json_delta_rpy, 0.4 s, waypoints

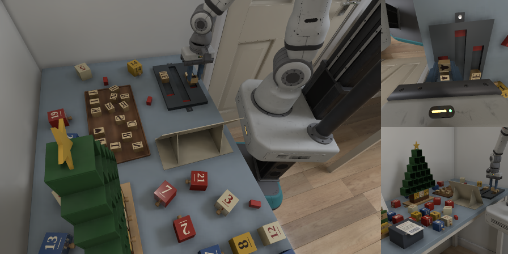R 363 -88 65, 0 0 -100, 96 29 0, 29. Base. Camera 462 564 601, -11 -60 -79, -99 4 11

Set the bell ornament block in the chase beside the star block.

{"arm": {"position": {"x": -3.7, "y": -0.8, "z": -1.9}, "rotation": {"roll": 0.0, "pitch": 0.0, "yaw": 0.1}, "grip": 0.00}}
